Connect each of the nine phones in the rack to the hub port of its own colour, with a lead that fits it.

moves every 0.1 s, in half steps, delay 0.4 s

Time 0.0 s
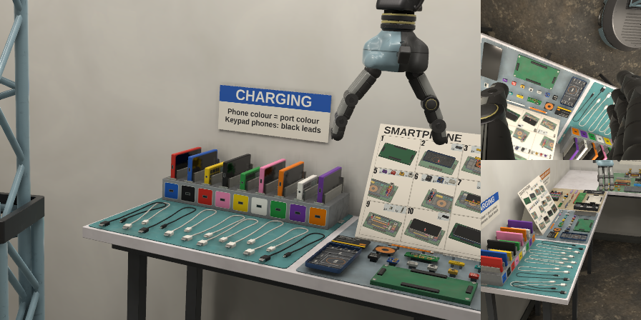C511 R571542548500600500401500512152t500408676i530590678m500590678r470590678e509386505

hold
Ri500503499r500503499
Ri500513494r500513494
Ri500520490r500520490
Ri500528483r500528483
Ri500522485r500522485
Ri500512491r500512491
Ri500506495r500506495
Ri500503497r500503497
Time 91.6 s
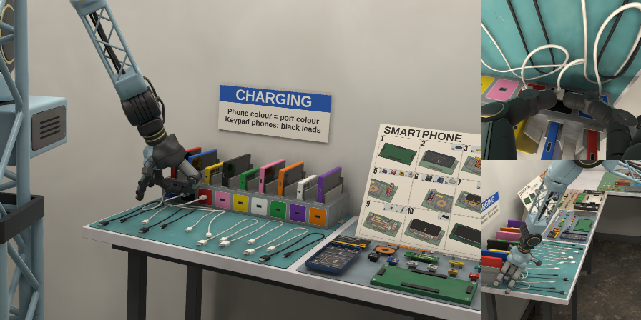C511 R469613693540586531417520551007t500482660i530626655m500513660r470626655e393458628

hold
hold
R503502504
hold
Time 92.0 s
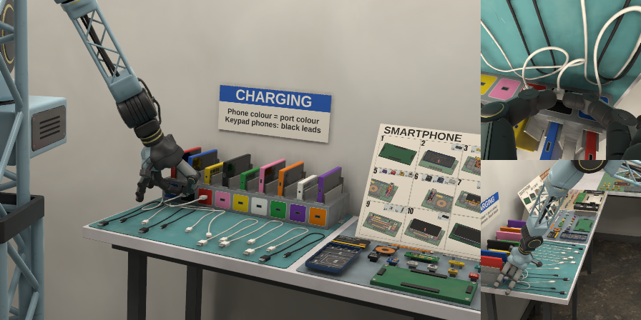C511 R469613693542585531417522552007t500482660i530626655m500512660r470626655e390459628

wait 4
R501504506
hold
R503502505i500501500
R503502505m500473482
R503502504m500485493
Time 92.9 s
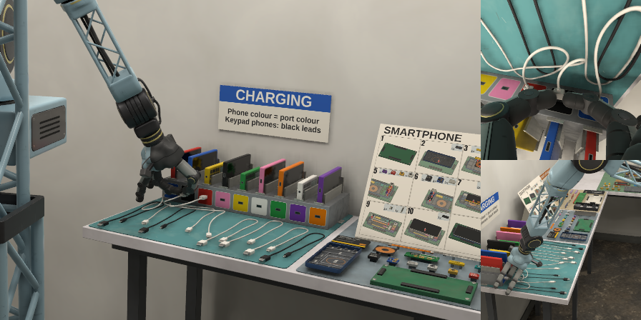C511 R469613693542585531417522552007t500482660i530626655m500512660r470626655e390459628

Rm500482490
hold
hold
hold
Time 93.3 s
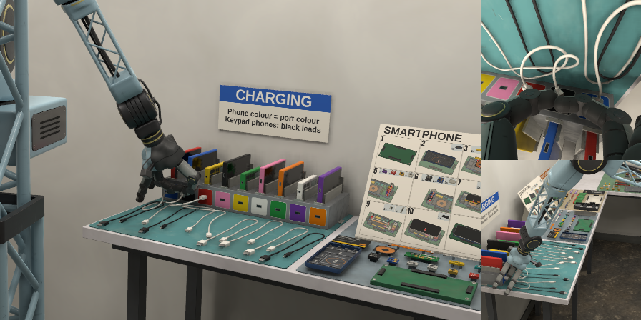C511 R469613694542585531417522552000t500483660i530627654m500502650r470626655e390460628

hold
hold
hold
hold
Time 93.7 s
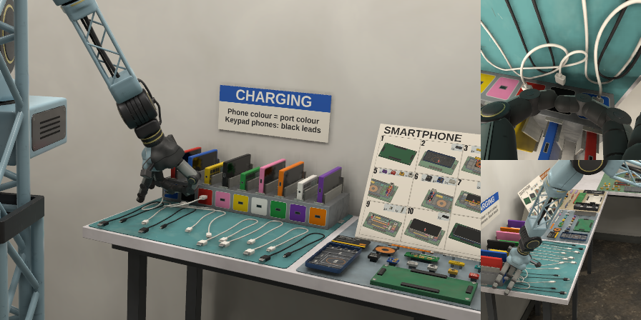C511 R469613694543585531418523552000t500484660i530627655m500502651r470626655e390460628

hold
hold
R501498496501500504500
R501496494502500508500
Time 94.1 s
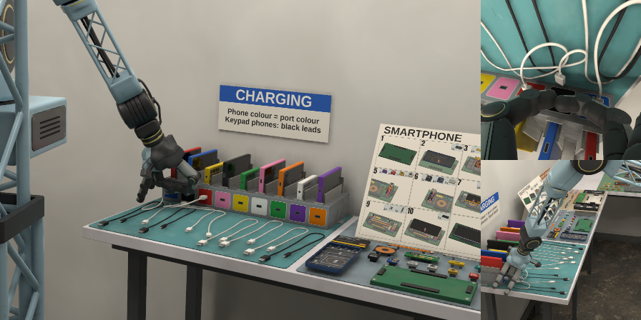C511 R469613694543585531418523552000t500484660i530627655m500502651r470626655e390460628

R502492491503500514500
R502492489502500520500
R501492487503498522500
R502494489503498524500
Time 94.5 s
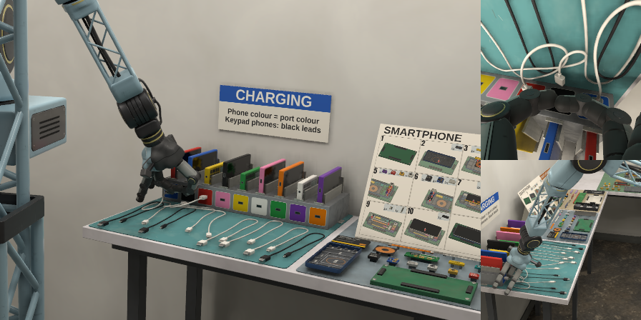C511 R469613693541586531417520552000t500484660i530627655m500502651r470626655e394458628

R498494490503498524500
R499492486503498522500
R499492484502498520500
R495494487
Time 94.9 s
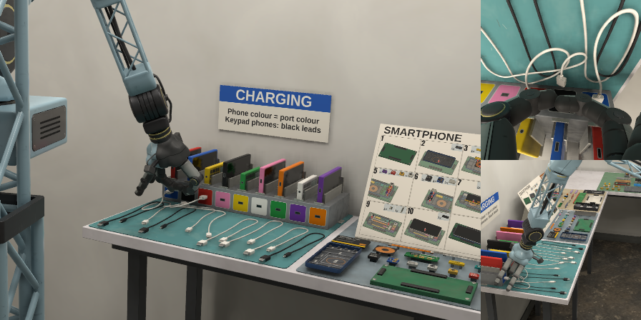C511 R469612691528590533415507552000t500484660i530627655m500502651r470626655e415450622

R496498491501500506500
hold
hold
R502500498
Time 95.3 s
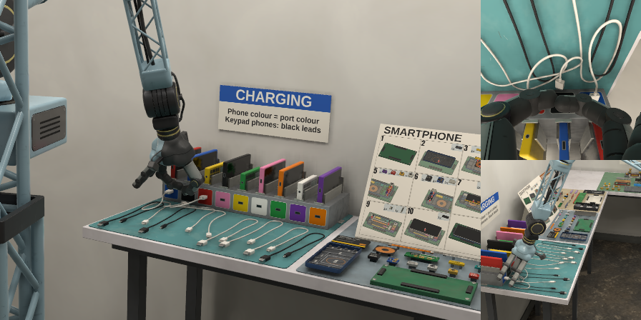C511 R468610688517592535414496551000t500484660i530627655m500502651r470626655e434445615

hold
hold
R498504500t500509493i500498502m500493499r500499501
R498508500t500499498m500513509
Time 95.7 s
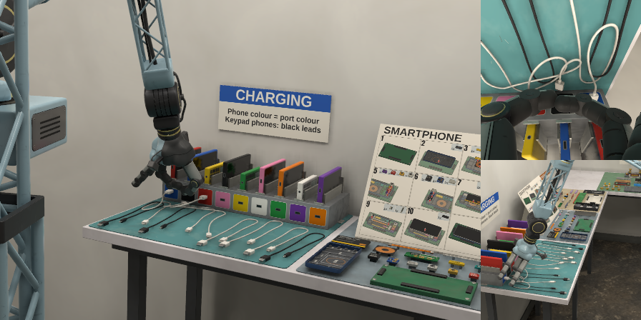C511 R468611687516592535414495551000t500484660i530627655m500502651r470626655e435445614

R496514501502500498500
R498518500505500495500r500499501
R498520502505500495500m500505503
R499522504503500495500
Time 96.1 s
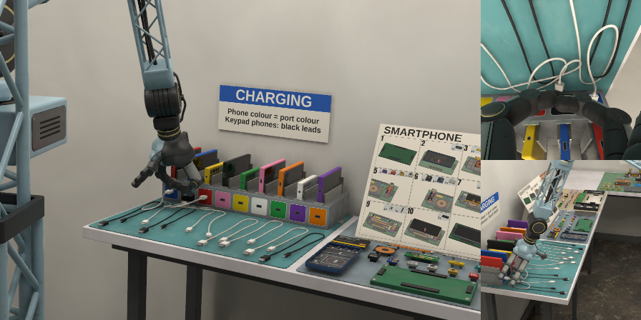C511 R468611687515592535414495551000t500483660i530625656m500503653r470626656e435445614

R503522504
R503518504
R505512503
R503508504
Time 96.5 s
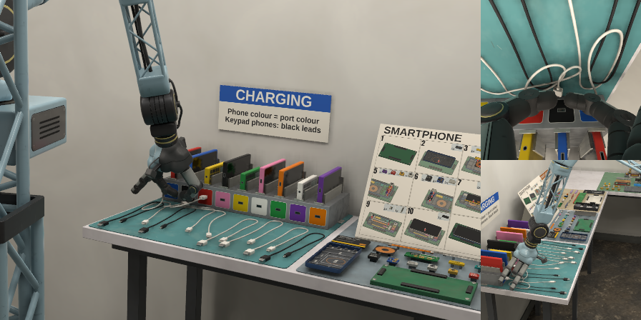C511 R467616688518591537414496551009t500483658i530625657m500515660r470625657e429449619

R500506502
hold
hold
hold
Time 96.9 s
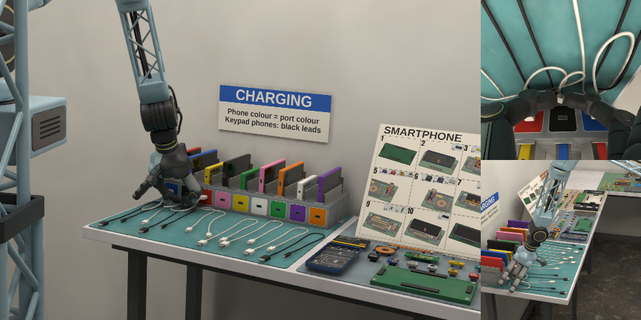C511 R468619688519591537414497551009t500483658i530625657m500515660r470625657e429452620

Rt500504500m500496500
Rt500506500m500495500
Rm500495500
Rt500504500m500495500
Rt500504500m500495500
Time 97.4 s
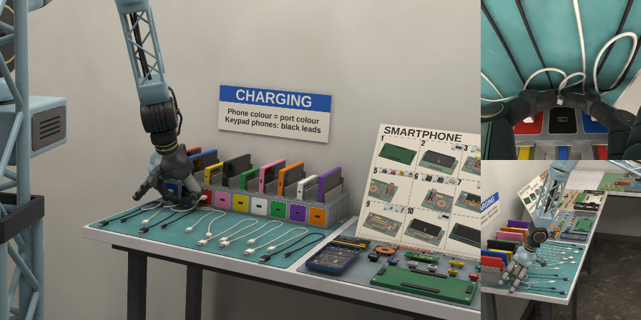C511 R468619688519591538414497551009t500483658i530625657m500515660r470625657e429452621

Rt500504500m500495500
Rt500504500m500494499
Rt500501499m500496498
Rt500504497i500498502m500492495r500496503
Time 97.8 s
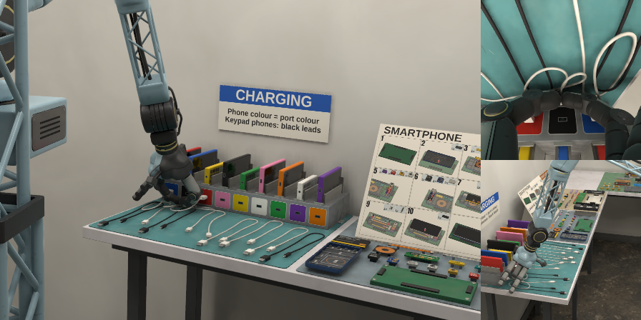C511 R468619688519591538414497551000t500488658i530625657m500509661r470625657e429452621

Ri500496504r500494505
Ri500495504r500493506
Ri500495504m500492496r500493505
R500498500t500505497i500495504m500491495r500492506
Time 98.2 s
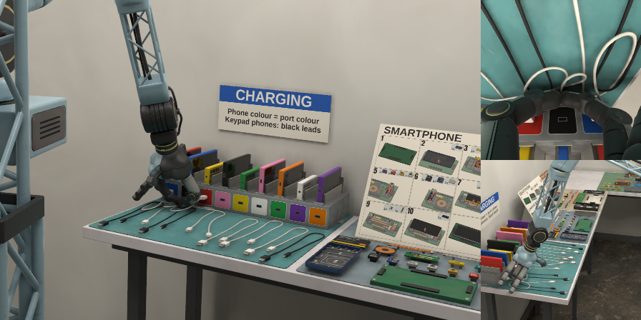C511 R468619688519591538414497551000t500489659i530625657m500508662r470625657e429452621

R500496500i500492506r500492505
R499494496t500506497i500492506m500490495r500492505
R496490493i500493505m500489494r500492505
R494486491t500506496i500494504m500489493r500494504
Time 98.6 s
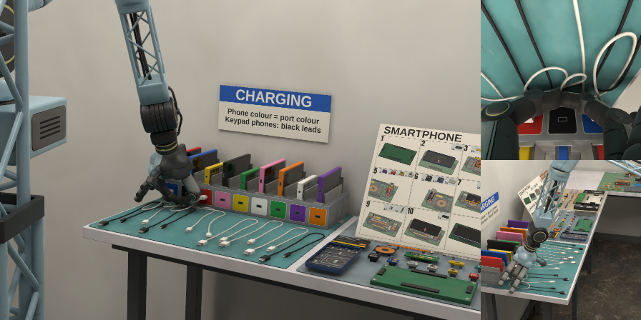C511 R468619688519591538414497551000t500489658i530619662m500508661r470616664e429452620

R494484489t500507496i500495503m500488493r500493504
R493484485i500495503r500493504
R493486485i500495503m500487492r500493503
R493490487t500506497i500492504m500491494r500492504
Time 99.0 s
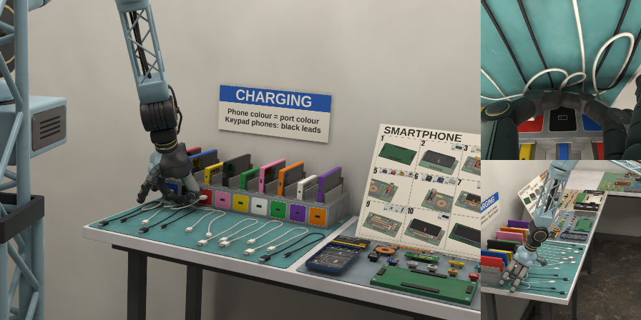C511 R468617688519591538414497551000t500490658i530610668m500507661r470606670e428450620

R496494491t500501499i500492504m500497498r500491504
R497494496i500498501m500498498r500502499
Rt500500499i500504498r500509495
Ri500508496r500513494
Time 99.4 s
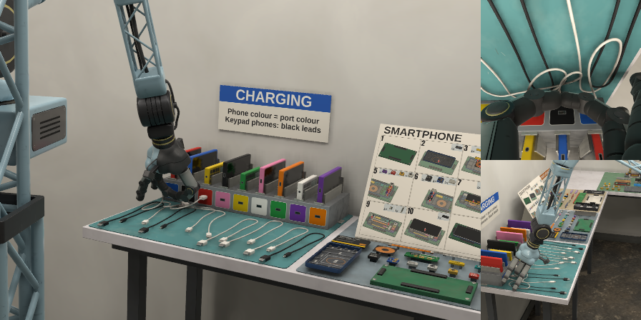C511 R466614685519591538414497551000t500490658i530604672m500507661r470598674e426447618

Ri500507495r500511495
Ri500506496m500498498r500507496
R502500500t500500499i500505497m500499498r500504497
R502502502502498500500t500495499i500510494m500505499r500508494
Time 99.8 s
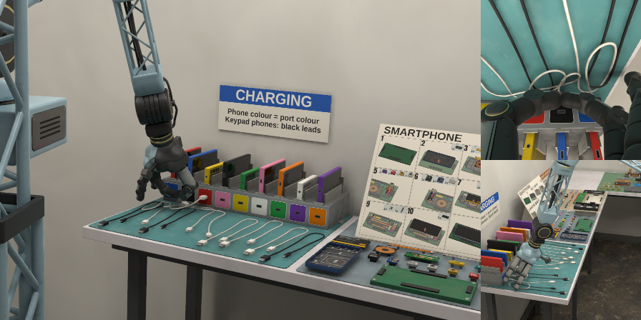C511 R465613684519591538414497551000t500489658i530602673m500508661r470600673e426446618

Rt500490500i500514490m500511500r500514490
R503502504502500502500t500489501i500512490m500512501r500513490
R503502505504498501500t500492501i500507494m500508501r500509493
R506504507507498503500t500496500i500504496r500503497
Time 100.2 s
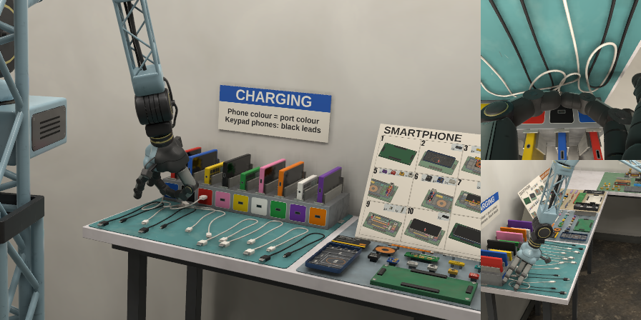C511 R466613684519591538414497551000t500488657i530610668m500509660r470609669e426446618

R506506509507498503500t500499500i500505496r500504496
R506506511507496503500r500503497e536510495
R509506512509496502500i500503497m500499500r500504496e537510492
R508506511509496504500t500501500e534512495
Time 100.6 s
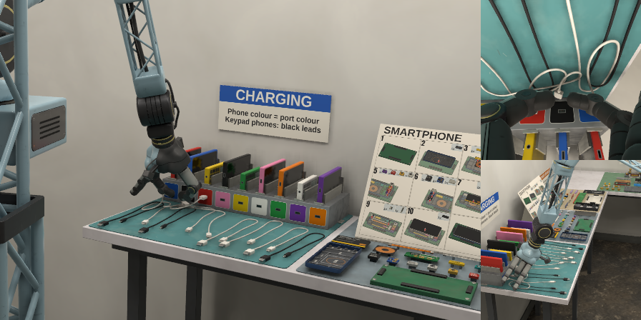C511 R466614685518590540413495550019t500478658i530621660m500520660r470622660e429447618

R506506509507496503500e528510496
R506504509507498503500t500501500e522510497
R503504505e516506497
R501502504502498502500t500501501
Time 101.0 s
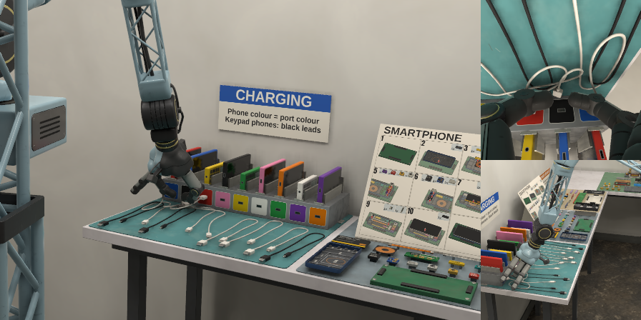C511 R468615687515588546413490547019t500477658i530625657m500520660r470622660e435449617

R501500504502498500500
R502500502
Rt500501500
hold
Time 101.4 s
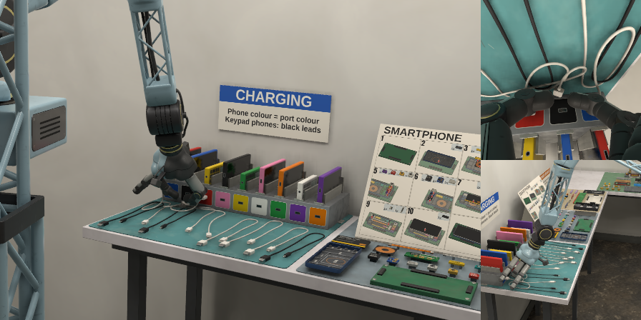C511 R468616689513586549412487546018t500478657i530625657m500519660r470622660e439450616

hold
R502504502
R503506504
R503508505500500502500
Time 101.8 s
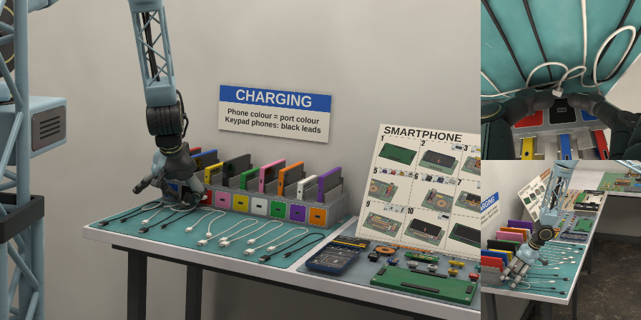C511 R469616689513586550412487546017t500479658i530625657m500519660r470622660e439451616

R504510507
R506510507
R504510507500500500500
R501510506
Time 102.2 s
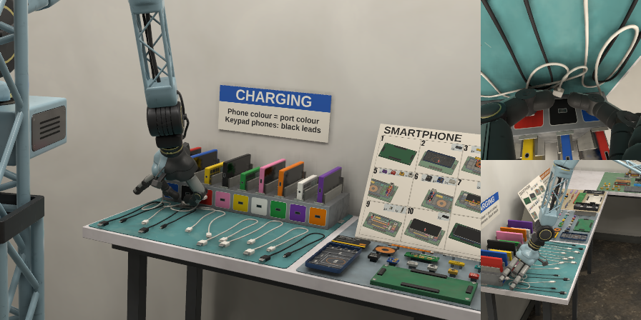C511 R469617689513586550412487546017t500479658i530625657m500519660r470622660e439451616

R501510506500500502500
hold
R501508506
hold
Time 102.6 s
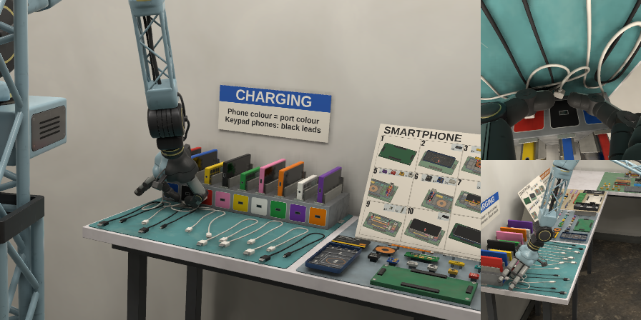C511 R470618690514586550413487547017t500480658i530625657m500519660r470622660e438453617

Rt500499501
hold
R501506506500498500500t500498501
R501504506498498498500
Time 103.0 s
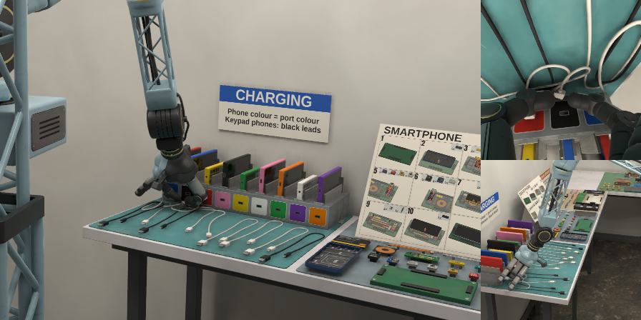C511 R470618690514586549413487548016t500480657i530625657m500519660r470622660e438453618

R501506504497498495500
R503506504496498493500
R503506504496498491500
R503506505496498493500
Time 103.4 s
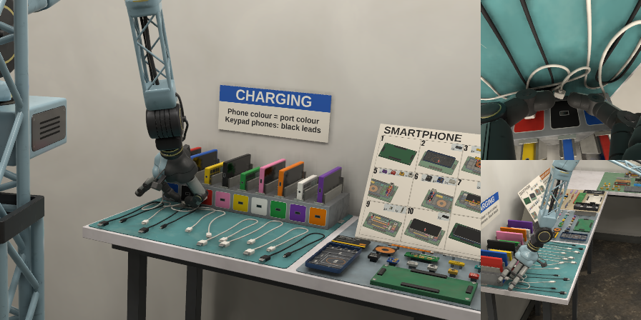C511 R470618690516586549413489548017t500479657i530625657m500519660r470622660e435453619

R501506506497498495500
R503504504497498496500t500499501
R503504504
Rm500499499
